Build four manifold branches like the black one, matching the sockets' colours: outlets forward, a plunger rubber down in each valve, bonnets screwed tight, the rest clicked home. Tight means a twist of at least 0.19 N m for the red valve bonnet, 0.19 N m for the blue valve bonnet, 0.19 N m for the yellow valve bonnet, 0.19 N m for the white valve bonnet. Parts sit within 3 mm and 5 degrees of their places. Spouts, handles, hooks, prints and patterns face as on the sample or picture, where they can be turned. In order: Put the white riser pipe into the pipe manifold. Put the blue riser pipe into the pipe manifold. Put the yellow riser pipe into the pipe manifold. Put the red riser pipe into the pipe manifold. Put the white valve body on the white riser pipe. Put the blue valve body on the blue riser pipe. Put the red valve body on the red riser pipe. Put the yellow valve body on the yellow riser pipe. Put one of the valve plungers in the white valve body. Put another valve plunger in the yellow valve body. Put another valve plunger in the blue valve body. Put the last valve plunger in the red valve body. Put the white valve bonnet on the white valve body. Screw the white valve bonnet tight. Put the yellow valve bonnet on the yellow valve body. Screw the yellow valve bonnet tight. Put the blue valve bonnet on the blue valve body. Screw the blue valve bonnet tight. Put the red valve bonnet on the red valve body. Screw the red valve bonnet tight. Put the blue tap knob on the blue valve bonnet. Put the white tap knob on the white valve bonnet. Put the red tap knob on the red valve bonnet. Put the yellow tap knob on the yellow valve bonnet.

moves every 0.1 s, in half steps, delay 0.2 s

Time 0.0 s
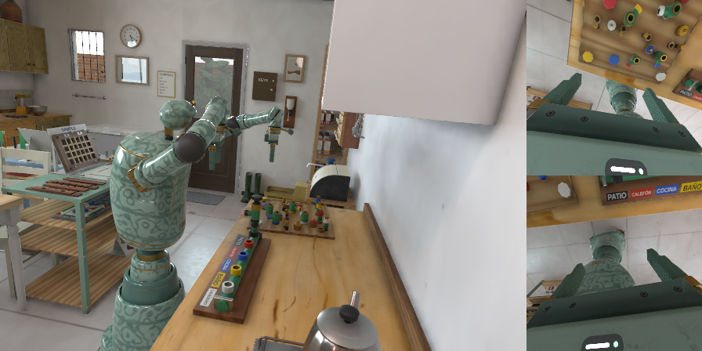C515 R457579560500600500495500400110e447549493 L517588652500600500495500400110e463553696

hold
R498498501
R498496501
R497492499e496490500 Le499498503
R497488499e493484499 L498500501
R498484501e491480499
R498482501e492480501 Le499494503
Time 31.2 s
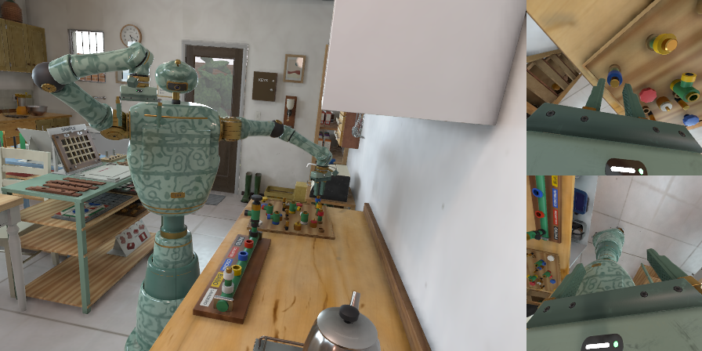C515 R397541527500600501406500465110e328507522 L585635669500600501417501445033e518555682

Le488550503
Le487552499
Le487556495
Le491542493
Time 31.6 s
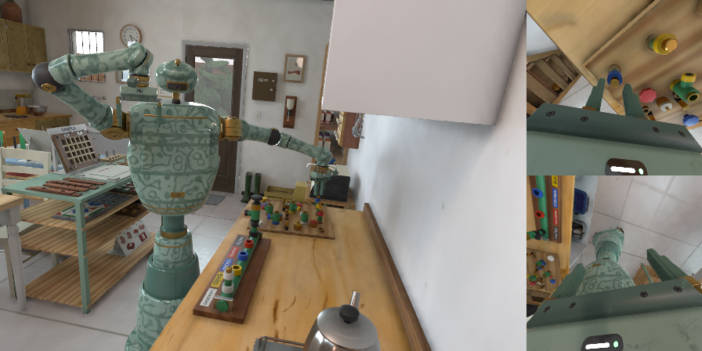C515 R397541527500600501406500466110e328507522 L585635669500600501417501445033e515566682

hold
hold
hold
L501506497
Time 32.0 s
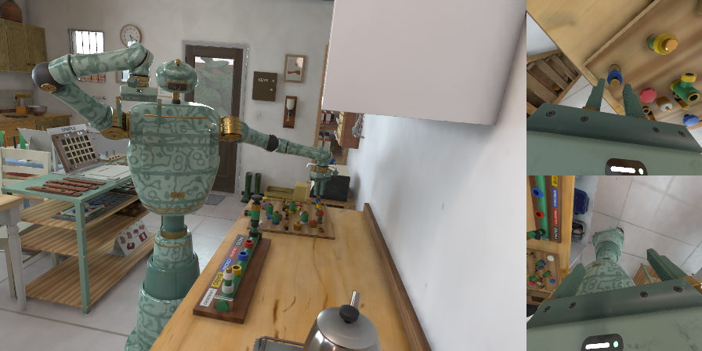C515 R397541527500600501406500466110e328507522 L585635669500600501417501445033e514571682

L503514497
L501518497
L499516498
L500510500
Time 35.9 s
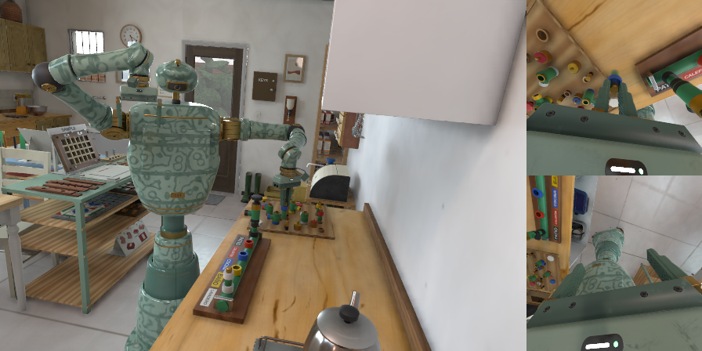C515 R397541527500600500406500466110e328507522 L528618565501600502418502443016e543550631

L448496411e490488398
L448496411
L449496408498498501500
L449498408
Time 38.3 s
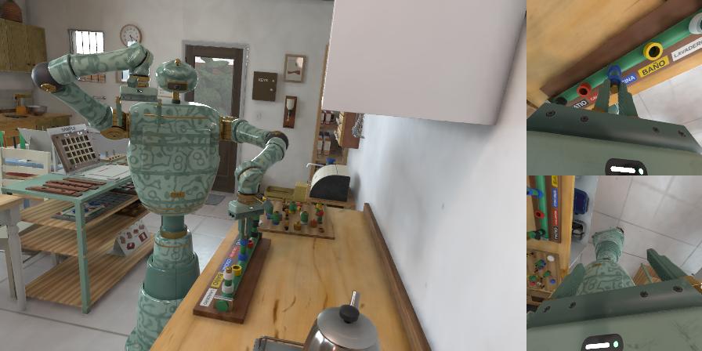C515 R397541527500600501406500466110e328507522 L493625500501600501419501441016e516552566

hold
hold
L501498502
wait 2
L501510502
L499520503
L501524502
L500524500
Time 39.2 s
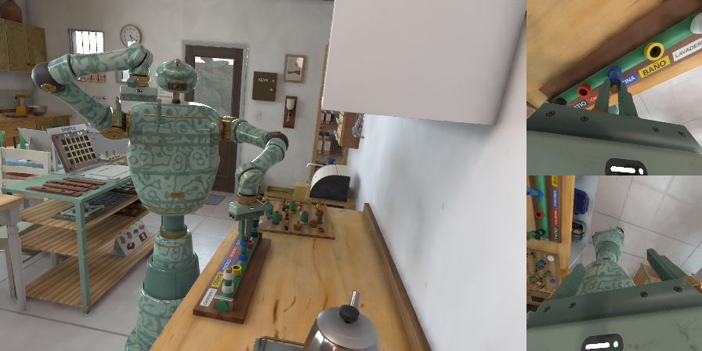C515 R397541527500600501406500466110e328507522 L493627500500600501419501441016e516554566

L501524502
L501534502
hold
L502534504
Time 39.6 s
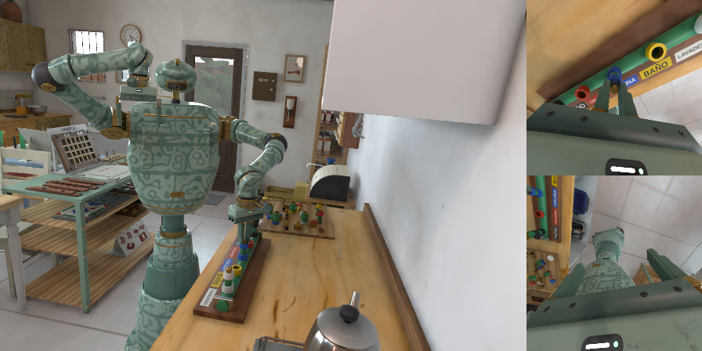C515 R396541528500600500406500465110e328507522 L493629500501600500419501441016e516555566

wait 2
L502514504
L502498504
L501494502
hold
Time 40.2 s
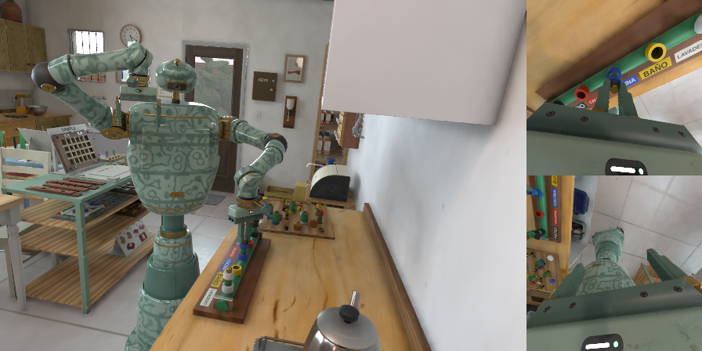C515 R397541527500600501406500466110e328507522 L493629500501600500419501441016e516555566

hold
hold
L501494502502500499517
hold
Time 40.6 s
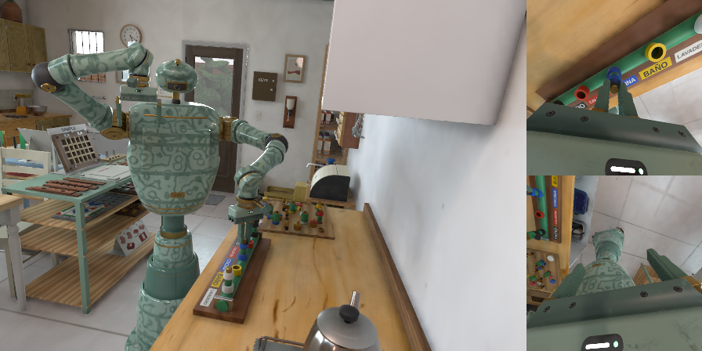C515 R397541527500600501406500466110e328507522 L493629500501600500419501441016e516555566

hold
L499500503
L501498502
L501476502
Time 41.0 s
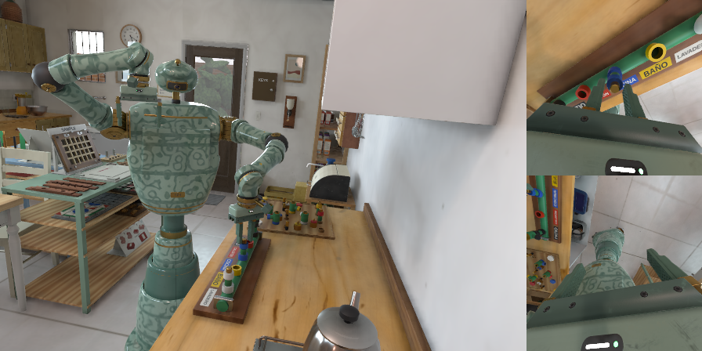C515 R397541527500600501406500465110e328507522 L493628500501600501419501441033e516554566

L502456506
L523468529500502500500
L546492555e552488552
L562504572501504502500e560490568
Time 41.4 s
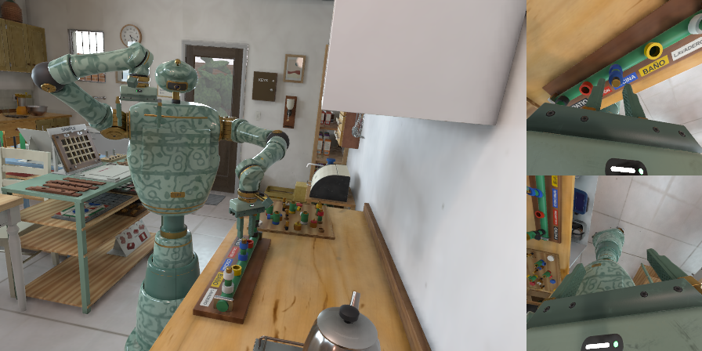C515 R397541527500600501406500466110e328507522 L495622503501600501419501442033e519551569

L568506580501504502500
L571504583500504500500
L571504583502504499500
L570504581502504499500
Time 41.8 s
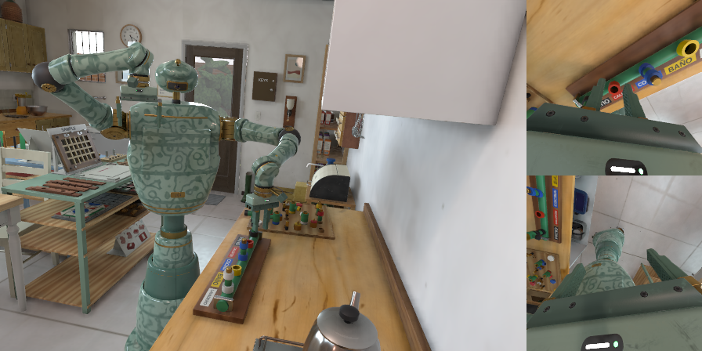C515 R397541527500600501406500465110e328507522 L510623520500600500417500444033e532550586

L569506584501504502500
L569506584501504502500
L567504585502504499500
L564504586502504499500
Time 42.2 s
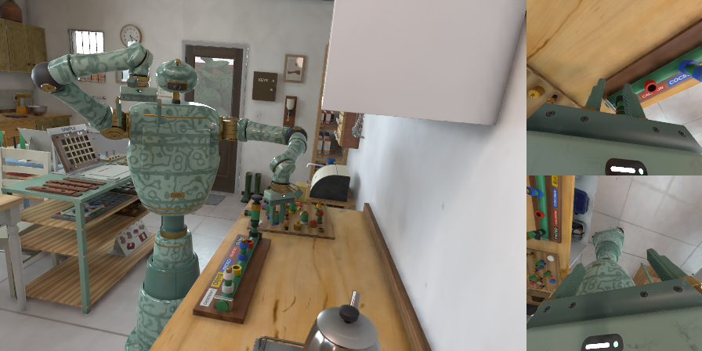C515 R397541527500600501406500466110e328507522 L525624538500600500415500447033e541551606

L564504586502504499500
L563504589
L561506590500502500500
L559506590500504500500
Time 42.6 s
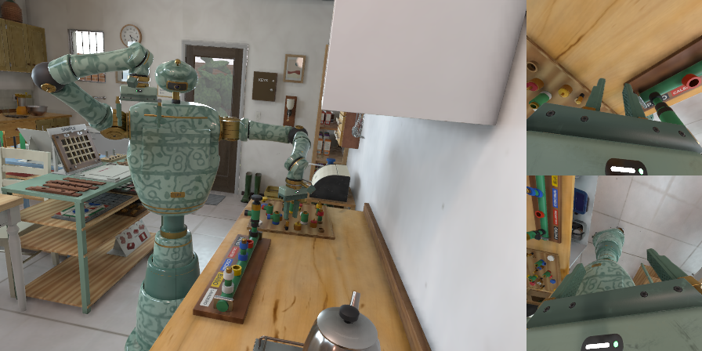C515 R397541527500600501406500466110e328507522 L539625558500600501414501449033e543551627

L559504590502504499500
L555504592502504499500
L553504593500504500500
L551504593500504500500
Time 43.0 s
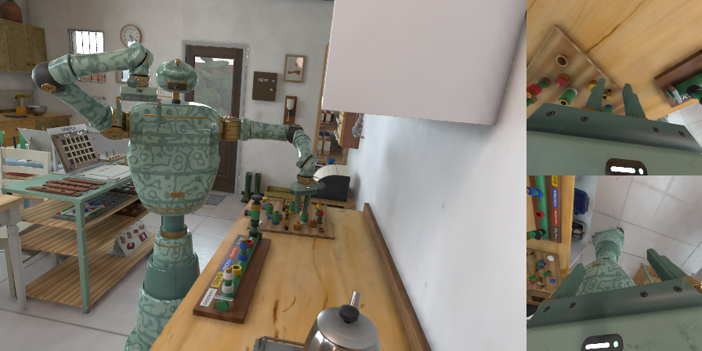C515 R397541527500600501406500466110e328507522 L552626578500600501412500452033e540552646

Re498500501 L550504596e472506570
L548504597502504499500
L544504597
L544504597500504500500
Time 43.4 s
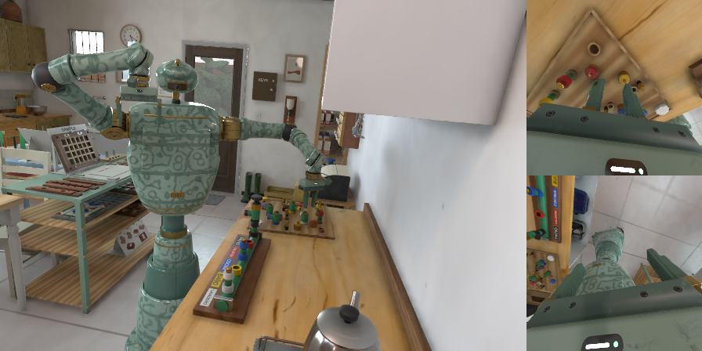C515 R397541527500600501406500466110e328507522 L563627599500600501411500454033e534552662

L544504597499504498500
L543506599e469508545
L543506599502504499500e472514537
L544506597
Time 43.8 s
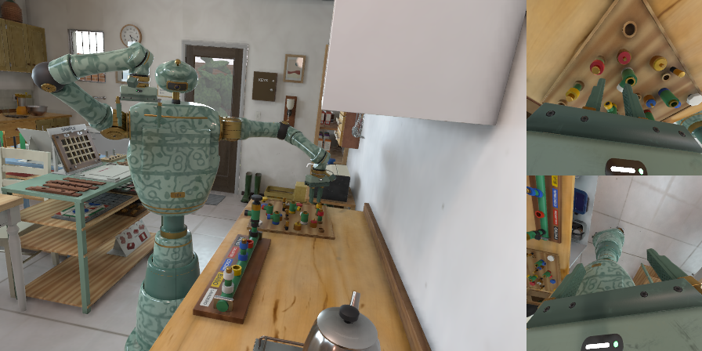C515 R397541527500600501406500466110e328507522 L573628621500600501410500456033e527553673

L542508593500504500500
L532516573
L521522550
L510516524
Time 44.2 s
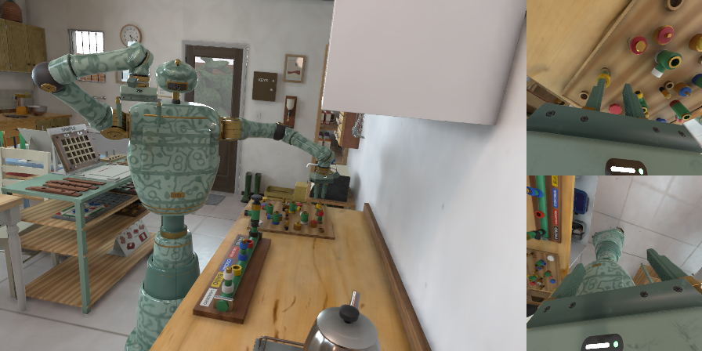C515 R397541527500600501406500466110e328507522 L581631641500600501409500459033e523555677

hold
hold
L500498500
L500502500
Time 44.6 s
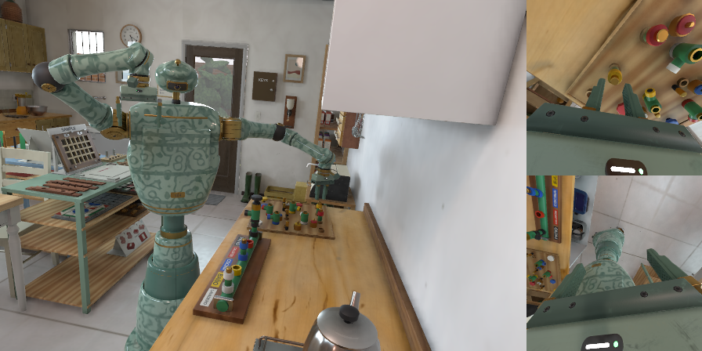C515 R397541527500600501406500466110e328507522 L583633644500600501409500459033e523555677

L501516497500502500500
L501530497e505516491
L499530498
L498520501
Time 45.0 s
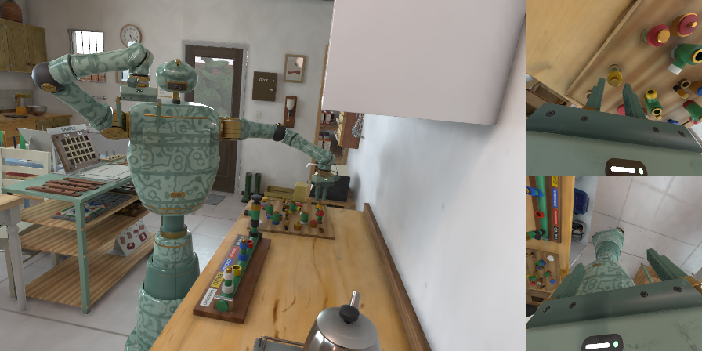C515 R397541527500600501406500465110e328507522 L583636644500600501408500460033e523557676

L498510501
L500504500
hold
hold
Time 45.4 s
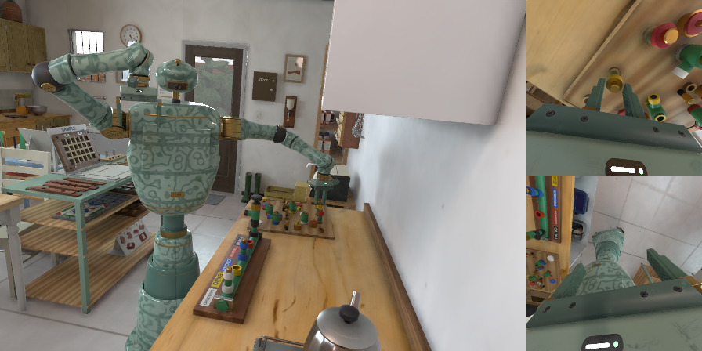C515 R397541527500600501406500466110e328507522 L583640644500600501408500460033e524558676

L500498500500500500468
hold
hold
hold
hold
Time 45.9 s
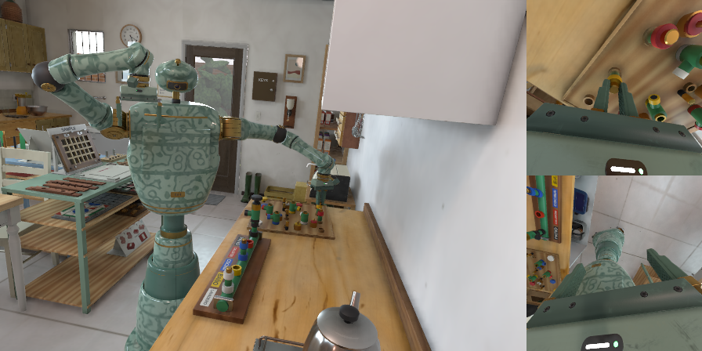C515 R397541527500600501406500466110e328507522 L583639644500600501408500460016e524558675

hold
R472504501500508500500 L498476501
R446508501500516500500 L497450499
R433508500500520500500 L492430492
R431508500500520500500 L486424477
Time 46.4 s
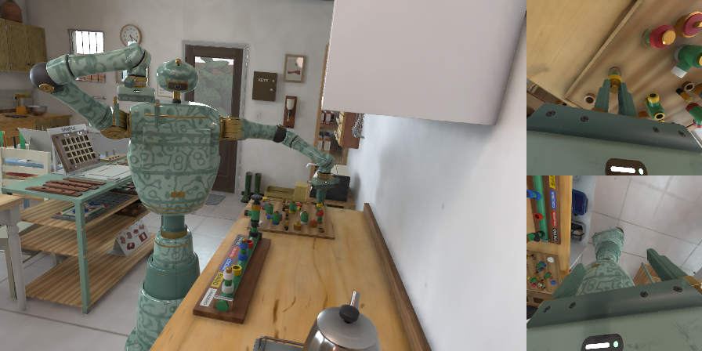C515 R392542527500600500404500471110e322509523 L583634643500600501408500460016e523556677

R435510499500520500500 L478438451500502500500e497488503
R435510499500520500500 L467454425
R435510499501520502500 L461474410
R435508499501520502500 L456490403
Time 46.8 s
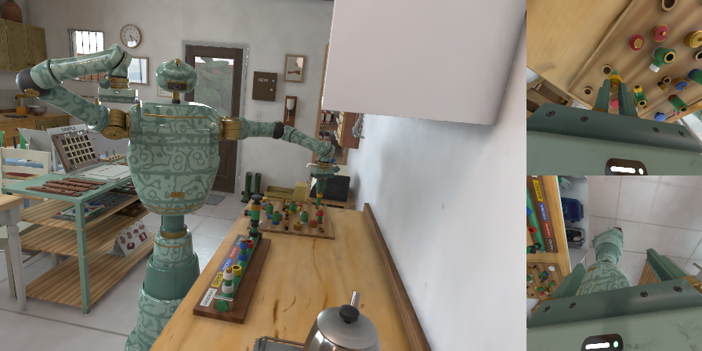C515 R377544527501600500401501487110e308514528 L578621633501600501408501461016e522553678

R435508499500520500500 L455498402500502500500
R435508501498520501500 L456500403
R434510501499520503500 L456500403498502501500e530504457
R435510499501520502500 L456500403
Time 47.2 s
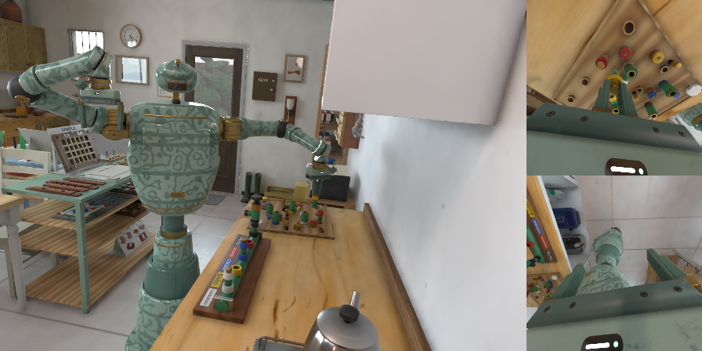C515 R362546527501600500400501502110e296521535 L569620612501600501408501461016e529550670

R441508498500518500500 L456498403
R452506498500514500500 L454498404500502500500
R472504501501508502500 L452498405
L451500408
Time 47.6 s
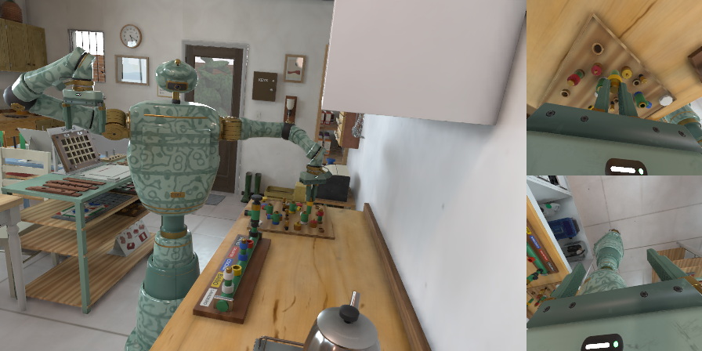C515 R349548526501600500401501516110e288528543 L559620590501600501407501462016e536550657

L447500409498502501500
L443500413
L437498416
L433498417500502500500
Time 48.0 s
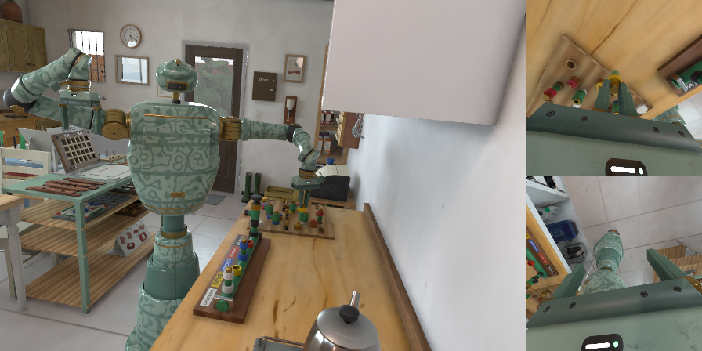C515 R349549526500600500401500517110e287529543 L547620570501600501407501463016e541551640

L429498421e506498415
L426500426
L424498430498502501500
L419498434
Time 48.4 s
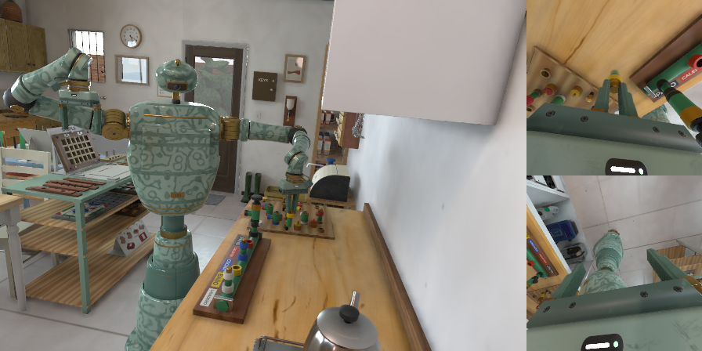C515 R349549526500600500401500517110e287529543 L532620552501600501407501464016e543552622

L414498438
L411500441500502500500
L409500447
L408498449
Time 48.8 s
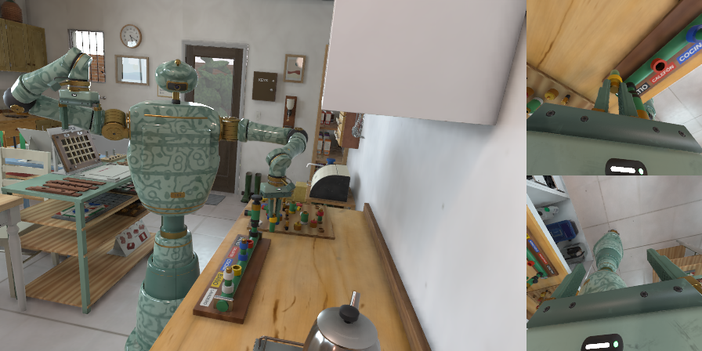C515 R349549526500600500401500517110e287528543 L513620538501600501406501465016e540552603

L406498454498502501500
L403500460
L402500460
L402498460501502502500
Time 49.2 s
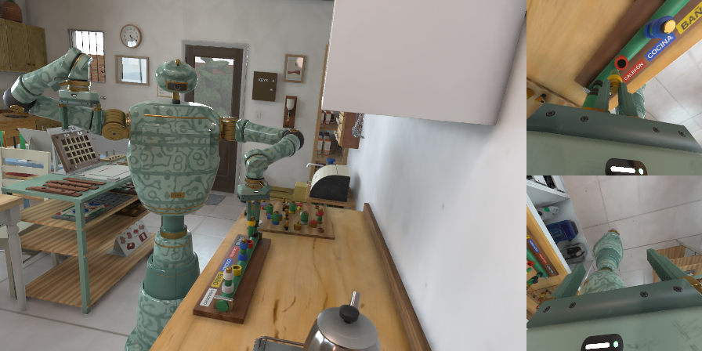C515 R349549526500600500401500517110e287528543 L492620527501600501406501466016e532552585

L402498460
L400498463498502501500
L400498463
L402498462498502501500
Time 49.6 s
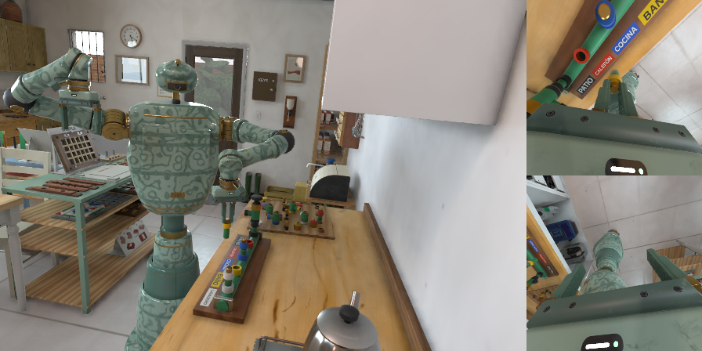C515 R348549526500600500401500517110e287528543 L470620518501600501405501467016e519551569

L402500462
L407500463500502500500
L421498470
L441498477
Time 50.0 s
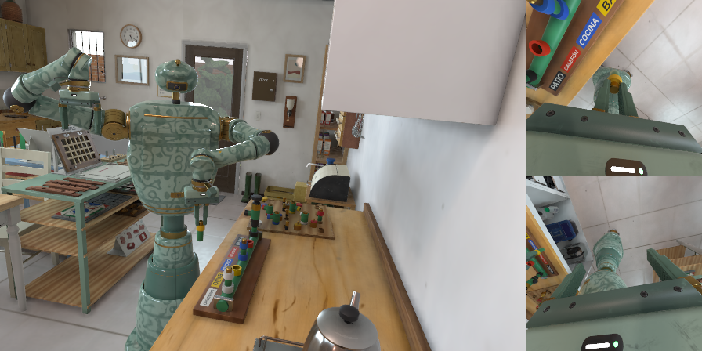C515 R348549526500600500401500517110e287528543 L449620509501600501405501469016e502552556

R501498502 L471500488
L493500499
hold
hold
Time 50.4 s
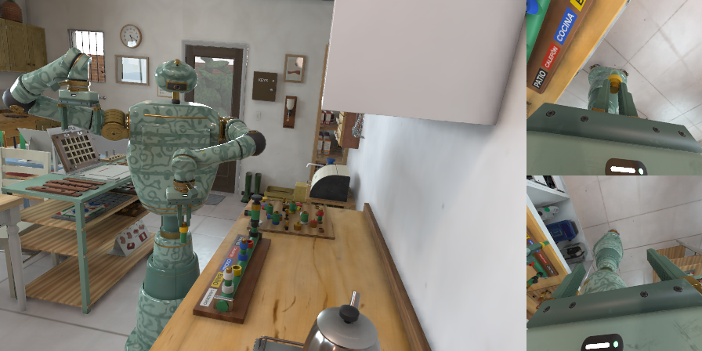C515 R348549526500600500401500517110e287528543 L441620506501600501405501469016e494552552

L500498500
B503498504
B507495512
B513492520
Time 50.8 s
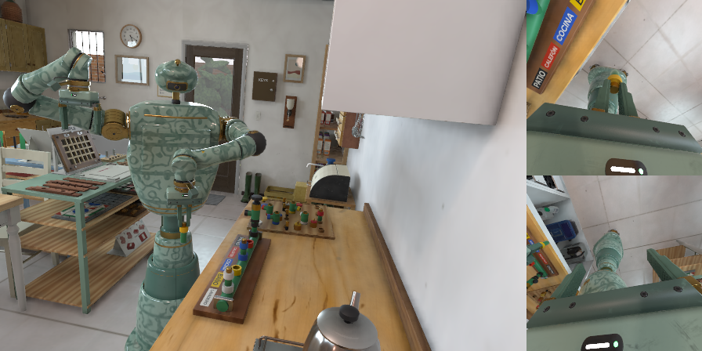C515 R349549526500600500401500516110e288528542 L441620506501600501405501468016e494552552

B518489527
B521486532
B524485537
B526484540
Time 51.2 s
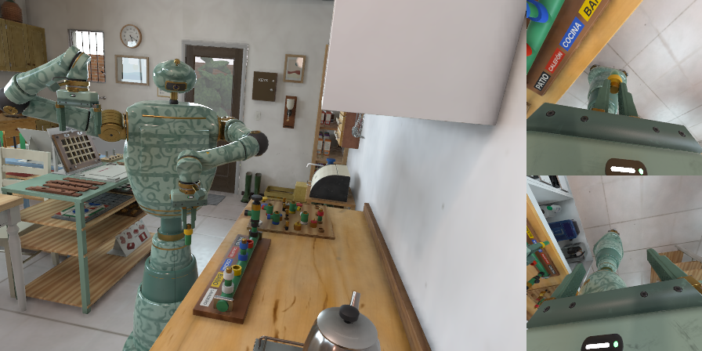C515 R354549513500600500400500509110e292528525 L448620501501600501408501461016e497552551

B527483541
B526483540
B525485537
B522487533
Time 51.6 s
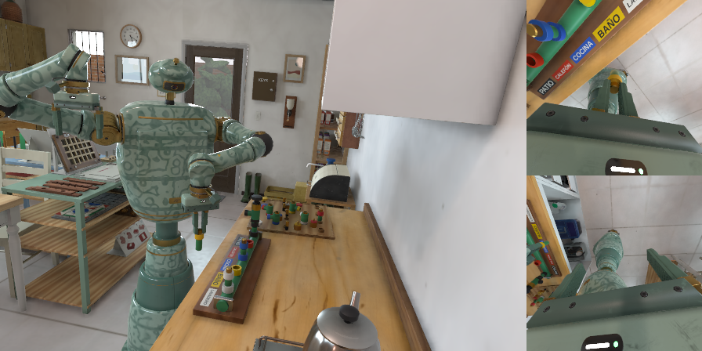C515 R364549494500600500400500496110e301528498 L459620493501600501413501450016e501552550

B518488528
B514491522
B509494515
B504497507
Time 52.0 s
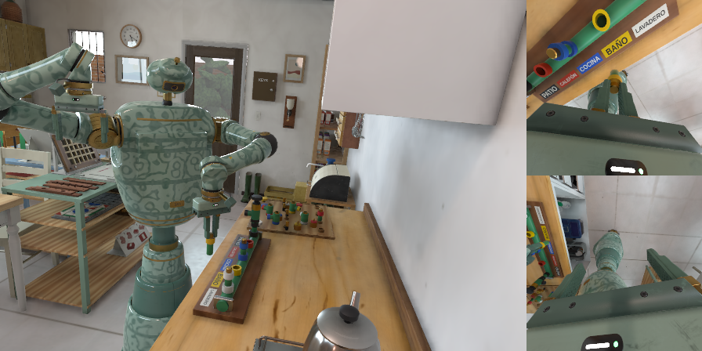C515 R373549481500600500401500487110e310528479 L467620489501600501418501442016e505552549

B503496506
B507491513
B513485524
B519479534
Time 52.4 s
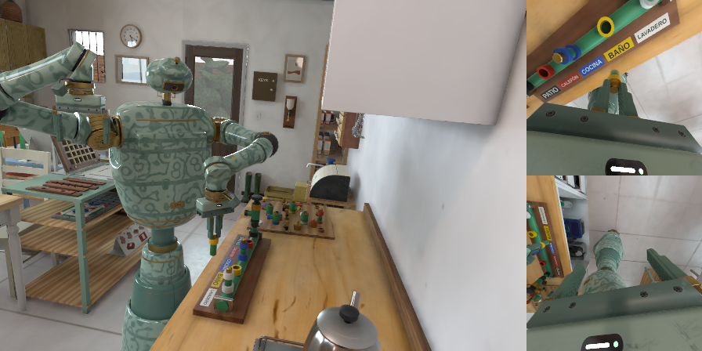C515 R376548478500600500401500484110e312528473 L469620489501600501420501440016e505552548

B522474541
B525472546
B525471547
B525472546
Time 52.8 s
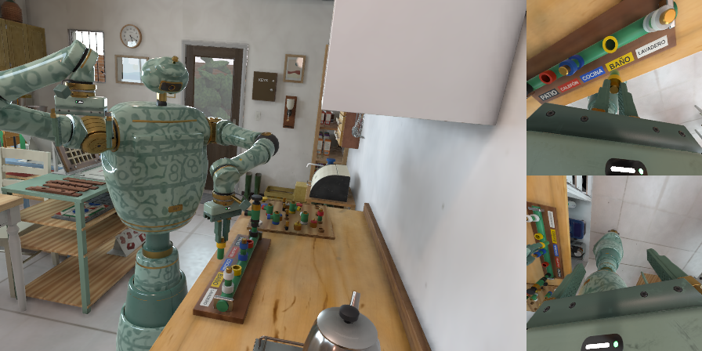C515 R386549460500600500404500472110e323528449 L478620482501600501428501431016e506552547

B523474542
B519478535
B514483527
B509490517
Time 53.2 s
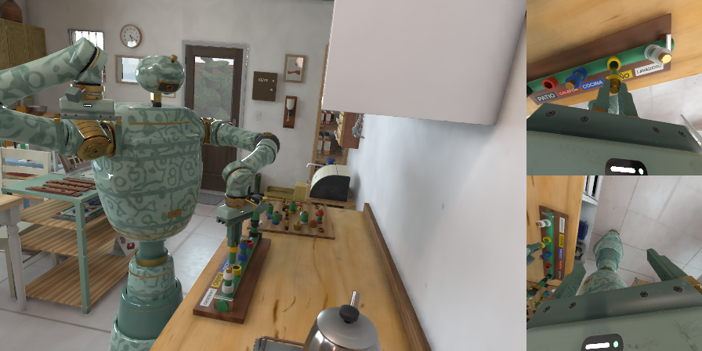C515 R399549444500600500408500460110e338528425 L487621478500600501437501422016e507552546

hold
hold
hold
hold
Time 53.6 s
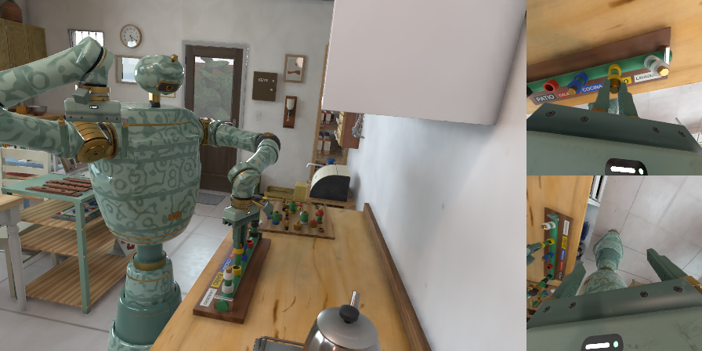C515 R402549441500600500409500458110e342528420 L489620477500600501440501420016e507552546

hold
hold
hold
hold
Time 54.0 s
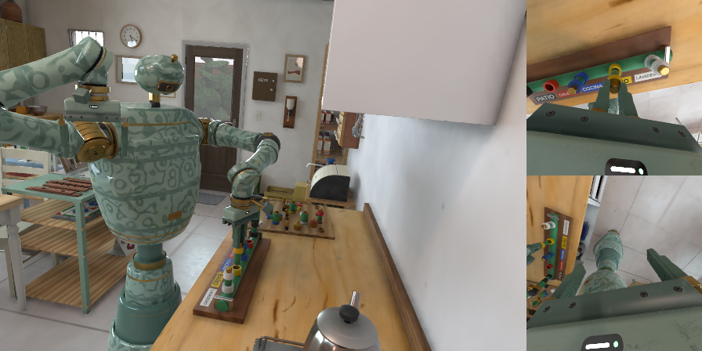C515 R402549441500600500409500458110e342528420 L489620477500600501440501420016e507552546

hold
hold
L498510501
L496520500
L496520500
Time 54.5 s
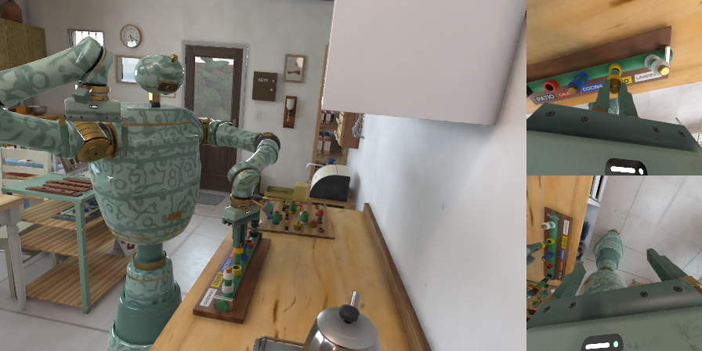C515 R402549441500600500409500458110e342528420 L489621477500600501440501420016e507552546

L498514501
L500508500
hold
L499500503497500499500
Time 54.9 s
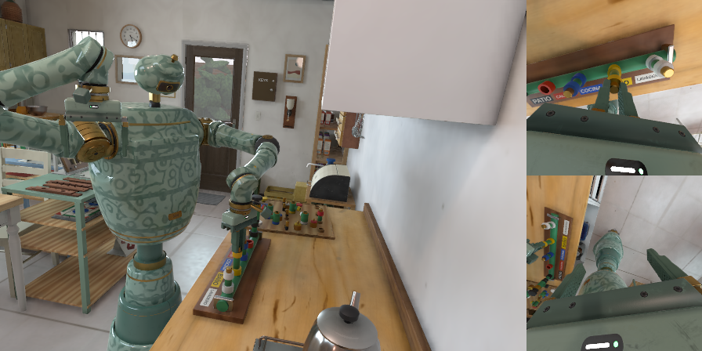C515 R402549441500600500409500458110e342528420 L489625477500600501440501420016e506555545

hold
L500498500500500500500
hold
hold
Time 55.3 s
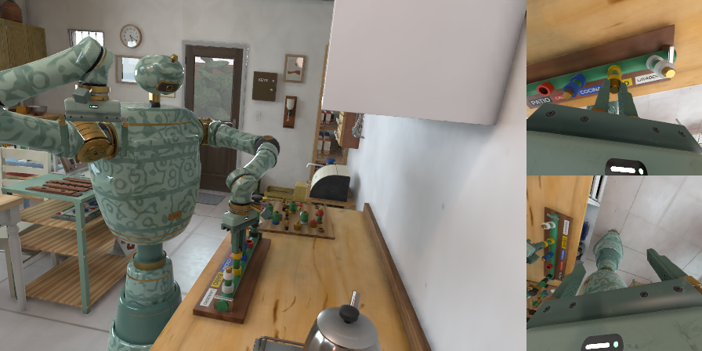C515 R402549441500600500409500458110e342528420 L489625477501600500440501420016e507555546

L500510500
L500520500
L501524502
L501522502
